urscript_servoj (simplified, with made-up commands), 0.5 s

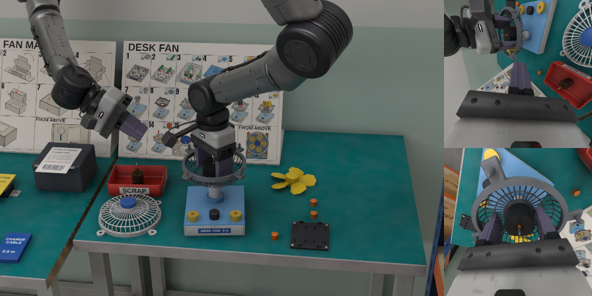R joints 28 29 -110 95 20 -60 -83, 164 -122 121, 0 0 -100, -3 100 0, 61. L joints -3 29 -99 94 -75 -46 4, 57 5 190, 55 -63 -54, -36 41 -84, 0. Torso joints 731. Base. Camera -536 -1153 873, 50 71 -49, 81 -59 -3
right: servoj([0.4927, 0.5023, -1.9279, 1.6518, 0.3439, -1.0462, -1.4533])
right: rq_move(90)
left: servoj([-0.0465, 0.5135, -1.7251, 1.6379, -1.3120, -0.8005, 0.0709])
left: rq_move(255)
set_torso([0.731])
set_base([0.000, 0.000, 0.0000])

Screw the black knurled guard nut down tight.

right: servoj([0.6690, 0.4214, -2.1951, 1.6585, 0.3852, -0.9743, -2.0040])
right: rq_move(199)
left: servoj([-0.0466, 0.5145, -1.7252, 1.6409, -1.3096, -0.8005, 0.0677])
set_base([0.000, 0.000, -0.0004])
